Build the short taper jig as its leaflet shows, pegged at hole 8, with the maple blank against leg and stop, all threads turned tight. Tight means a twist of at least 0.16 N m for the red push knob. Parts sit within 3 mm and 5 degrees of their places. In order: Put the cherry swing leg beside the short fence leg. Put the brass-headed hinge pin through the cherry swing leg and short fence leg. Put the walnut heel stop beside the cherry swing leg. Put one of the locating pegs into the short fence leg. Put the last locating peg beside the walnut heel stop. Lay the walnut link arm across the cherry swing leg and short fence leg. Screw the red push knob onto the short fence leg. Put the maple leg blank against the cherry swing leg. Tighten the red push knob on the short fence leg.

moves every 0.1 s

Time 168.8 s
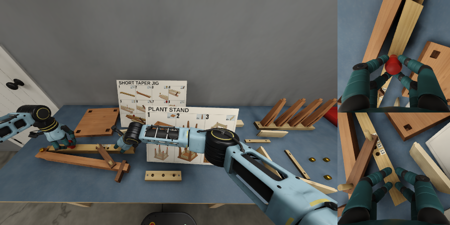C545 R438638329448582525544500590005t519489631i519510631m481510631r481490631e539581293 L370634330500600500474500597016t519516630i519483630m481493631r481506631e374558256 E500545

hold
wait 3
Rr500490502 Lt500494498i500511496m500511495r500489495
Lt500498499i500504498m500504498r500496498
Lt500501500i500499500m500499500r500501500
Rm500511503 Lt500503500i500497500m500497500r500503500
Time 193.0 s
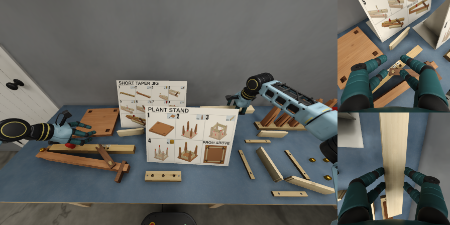C545 R592611369501596530501470596035t519475630i519527631m481526631r481475631e608561278 L407610328542577548575500434026t519521631i519479631m481479631r481521631e370550227 E500545

R478430482499504501500
R472433478499504500500
R465439473499504500500
R459445469499504500500
R453453464499505501500
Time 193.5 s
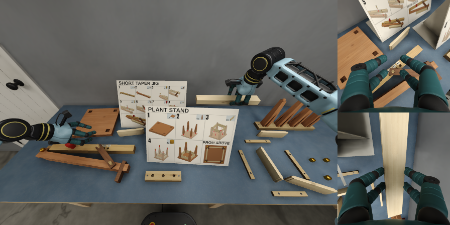C545 R580587360503596529506471595035t519475630i519527631m481526630r481475631e610553276 L407610328542577548575500434026t519521631i519479631m481479631r481521631e370550227 E500545

R448461462499505501500e496485504
R445468459498504501500
R442474458498504501500
R441480457498504501500
R439485458499504501500
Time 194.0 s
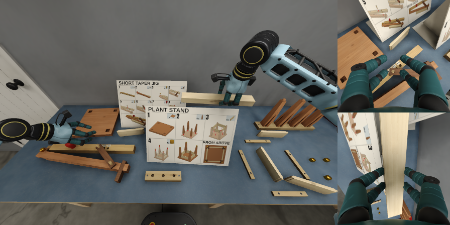C545 R558576345504596528513472595035t519475630i519526631m481526630r481475631e608549279 L407610328542577548575500434026t519521631i519479631m481479631r481521631e371550228 E500545

R438491458499503500500
R436495459499502500500
R436502460e472493523
R435508462499501501500e470488522
R436515463e467489522
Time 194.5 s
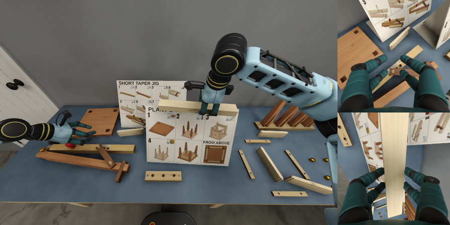C545 R533576331505596528515472595035t519475630i519526631m481526630r481475631e599546287 L407610328542577548575500434026t519521631i519479631m481479631r481521631e371550227 E500545

R437521465e464492522
R439527467
R441532469
R444539471
R449546473
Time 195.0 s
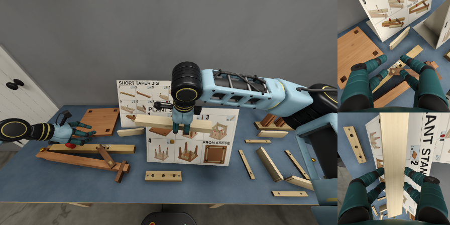C545 R510588320505596527516472595035t519475630i519526631m481526630r481475631e584545296 L408610328542577548575500434026t519521631i519479631m481479631r481521631e371550228 E500545

R458554477
R469560482
R482560488
R491554493e491522502
R497538496e498516500
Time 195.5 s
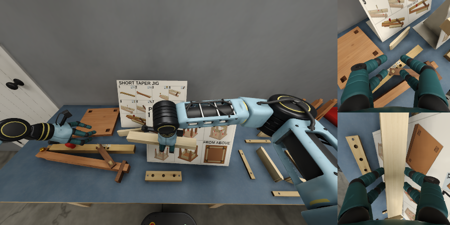C545 R499609315505596527515473595035t519475630i519526631m481526630r481475631e573554300 L408610328542577548575500434026t519521631i519479631m481479631r481521631e371550227 E500545

Re499507500
hold
hold
hold
hold
B499502500
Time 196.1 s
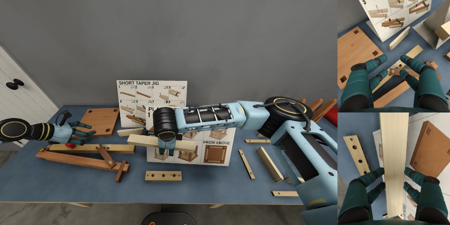C545 R499613315505596527515473595035t519475630i519526631m481526630r481475631e573557300 L408610328542577548575500434026t519521631i519479631m481479631r481521631e371550227 E500545

B498507500
B496516500
L499500498 B493525500
B491533500
B489539500
